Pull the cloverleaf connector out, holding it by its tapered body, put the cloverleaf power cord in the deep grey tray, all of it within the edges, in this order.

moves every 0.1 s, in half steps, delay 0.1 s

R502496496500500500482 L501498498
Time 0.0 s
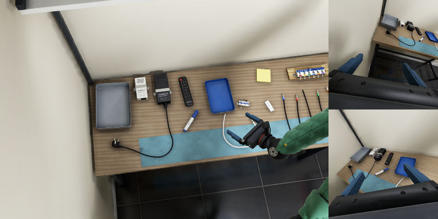C572 R579850350438546564573505568110e672715334 L443878236490554584599496514110e531908116

R495502502501500503500
R484512509501502507463
R469530519497508514500
R455546532494514524480
R440562538486524533500
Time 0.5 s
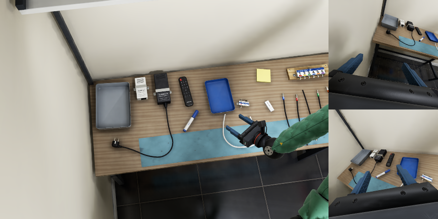C572 R574855354437542565575512565063e673723337 L443878236490554584599496514110e531908116

R431572537478536540482
R420572524471542536500 L500496496
R406568510464540528500
R394558501467532514500
R383548504476522503500
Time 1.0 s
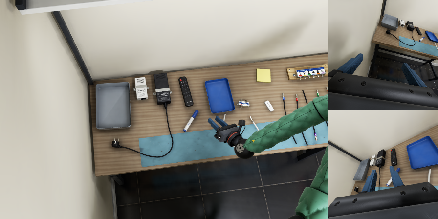C572 R552874362448542574583547531036e673764348 L443877237490554584599496514110e531908116

R384542516487512491500
R385542530495506481500
R392542543502506476500
R394544551507506472500
R404552554508508468500e397620500
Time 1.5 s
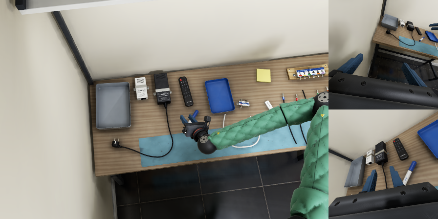C572 R522887370463554576591537519036e658804352 L443878237490554584599496514110e531908116

R413564555510510465500
R430570548509512464500
R450574536507512467500 L502498496
R473562524503510474500
R491546513502508480500
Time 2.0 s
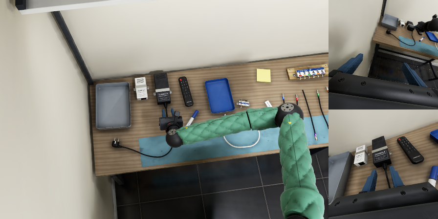C572 R502906383487557581599507511036e631831350 L443878237490554584599496514110e531908116

R502522505501506489500
R502506501
hold
hold
R501496498 L499498497
hold
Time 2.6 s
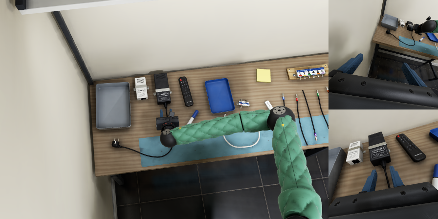C572 R501911384494558581600500508036e624837349 L444878236490554584599496514110e532908116

hold
R502492496
hold
hold
hold
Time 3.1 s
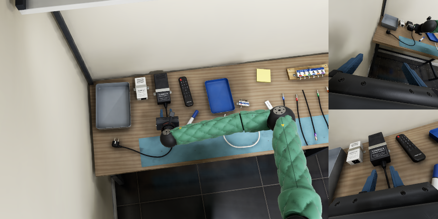C572 R502910384494558581600500508036e624837349 L443878236490554584599496514110e532908116

R502504505500498500497
R501514514500496500493
R502526526503494499500
R500534534502494501500
R499532536500494500500
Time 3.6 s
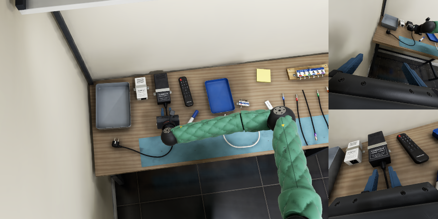C572 R502914388492557582599500510029e624837348 L443878236490554584599496514110e532908116

R499522531500494500500
R497508521
R499500513500500500497
R500496504500500500500
hold
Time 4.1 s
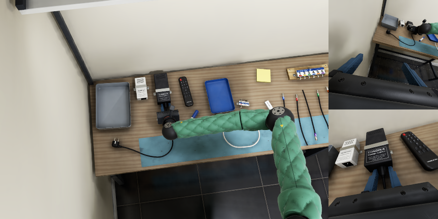C572 R501920396489557581599500513029e623838348 L443878236490554584599496514110e532908116

R502496501
R502496501500500500474
hold
hold
R502496501
hold
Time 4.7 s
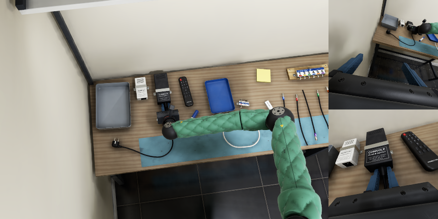C572 R501920395489557581599500514021e623838348 L443878236490554584599496514110e532908116

hold
R504490497
R504486493
R504500493
R504510493
R504496493
R505484491
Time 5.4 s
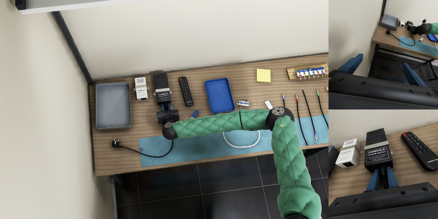C572 R501920396488556582599500514021e623838348 L444877236490554584599496514110e532907116

R503496490 L500498500
R503510490
R503496490
R505484491
R504496489
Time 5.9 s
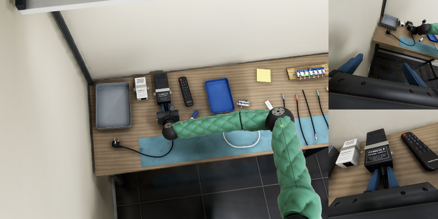C572 R501920395488556582599500514021e623838348 L444877236490554584599496514110e532907116

R503510490
R504498489
R504484489
R504496489
R504510489
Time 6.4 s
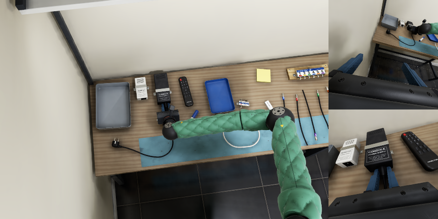C572 R501920395488558581599500514021e624838348 L443878236490554584599496514110e532908116

R504498489
R504484489e495494504
R504496489
R504510489
R504498489
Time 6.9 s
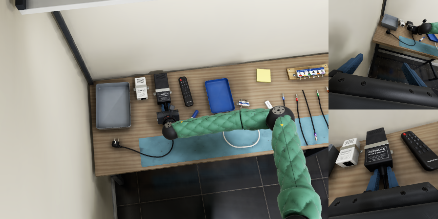C572 R501920395489558581599500514021e624837348 L443878237490554584599496514110e532908116

R504484489
R504496489
R504510489
R504496489
R504482489
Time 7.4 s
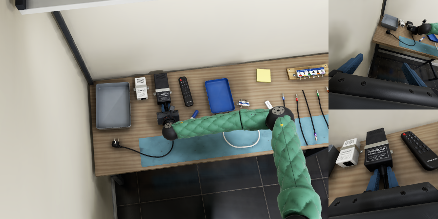C572 R501920395488556582599500514021e623838348 L444877237490554584599496514110e532908116

R505496487
R504510489
R504496489
R505482487
R505486487
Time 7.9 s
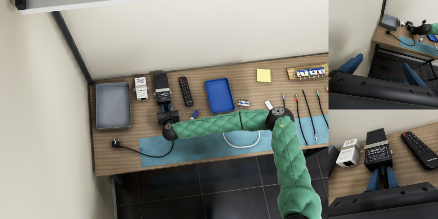C572 R501920395488556582599500514021e623838348 L444877236490554584599496514110e532908116

R504494489
R504496489
hold
hold
hold
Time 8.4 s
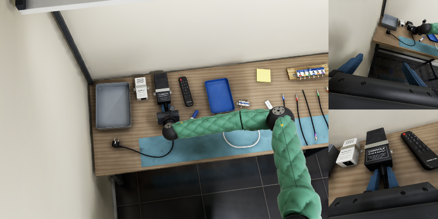C572 R501920395488557581599500514021e624837348 L444877236490554584599496514110e532908116

R504498493500502500510
R502498496500502500505
R502496501
R503496504
R500498504500500500500
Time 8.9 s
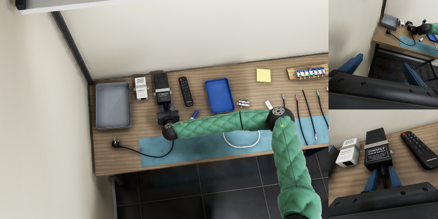C572 R501920395489557581599500514031e623838348 L444877236490554584599496514110e532908116

R499498502
hold
R501494498500500500473
R501496498
hold
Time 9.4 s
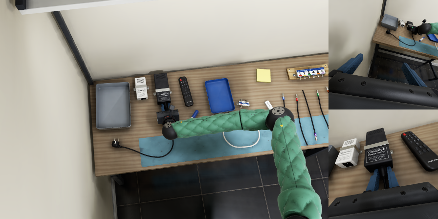C572 R501920396489557581599500514022e623838348 L443878237490554584599496514110e532908116

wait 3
R503488495
R502486492
R502498492
R503510490
R503496490
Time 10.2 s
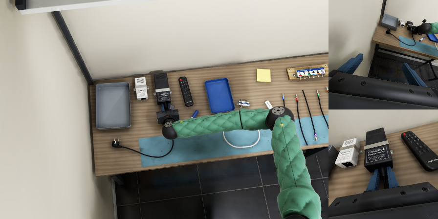C572 R501920396489558581599500514021e623838348 L443878237490554584599496514110e532908116

R503482490
R503494490
R503508490
R503496490
R504482489
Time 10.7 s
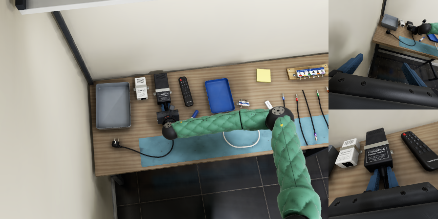C572 R501920395489557582599500514021e623838348 L443877237490554584599496514110e532908116

R504494489
R504508489
R504496489
R504482489
R504494489
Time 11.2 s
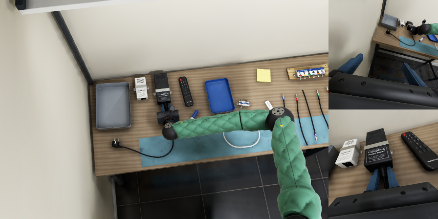C572 R501920395488556582599500514021e623838348 L444877236490554584599496514110e532908116

R504508489
R504496489
R504482489
R504494489e490500501
R503508490
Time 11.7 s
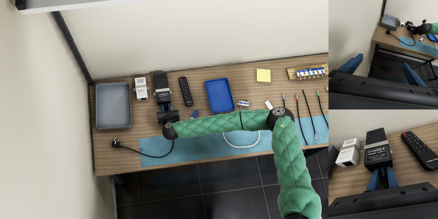C572 R501920395488558581599500514021e624838348 L443878236490554584599496514110e532908116

R504496489
R503482490
R502494492
R503510495
R504498493
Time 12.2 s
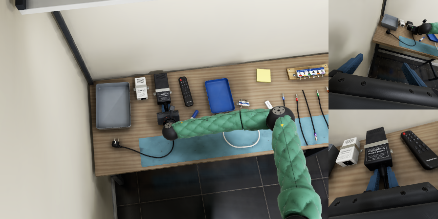C572 R501920394489558581599500514021e624837348 L443878237490554584599496514110e532908116

R504482493
R503494495
R502510496
R503502495
R503488495
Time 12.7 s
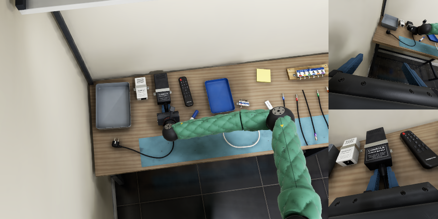C572 R501920394489557581599500514022e623838348 L444877236490554584599496514110e532908116

R503492495
R503500495
R501500494
R502496492
R502494492
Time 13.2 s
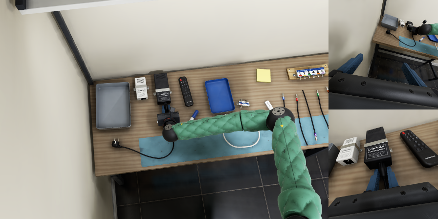C572 R501920393489557581599500514021e624838348 L444878236490554584599496514110e532908116

R502494492
R501496494
hold
hold
hold
R502494483
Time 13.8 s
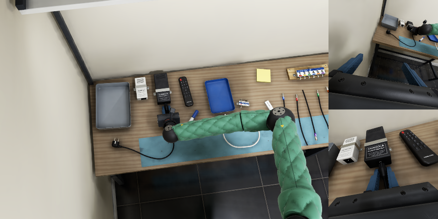C572 R502920392489557581599500514021e624838348 L443878236490554584599496514110e532908116

R502486467
R490458465503496499500
R475428470506490497500
R463406475508488498500
R459402480508486498500
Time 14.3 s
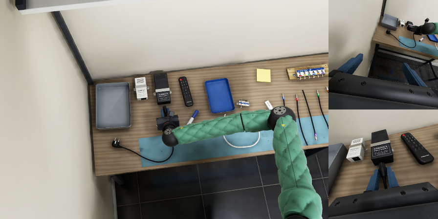C572 R499912386487556582599499517021e624836349 L444878236490554584599496514110e532908116

R456398480509486496500
R458398481509486496500
R458396481508486498500e478472515
R458396481508486498500
R456400480508486498500
